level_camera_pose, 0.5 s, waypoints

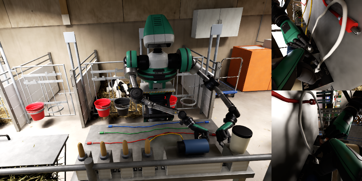R 380 721 746, 2 65 -76, 100 0 3, 13, tips 18 27 125, 16 64 126, 7 45 63, -10 43 57, -22 41 51. L 509 719 748, 2 65 -76, 100 -1 2, 10, tips 16 -30 124, 16 -66 126, 7 -45 64, -10 -41 57, -22 -41 51. Base. Camera 771, -2 41 91, 100 5 0
R595680437502565424600500503013t500500500i500500500m500500500r500500500l500500500 L627680437502565424600499502010t500500500i500500500m500500500r500500500l500500500 B500500500

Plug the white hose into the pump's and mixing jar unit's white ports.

R595680436502564424600500503014t497501500i499502499m500499508r500499507l501498506 L627680437502564423600499502012t499503499i499499500m500503508r500501508l501502507
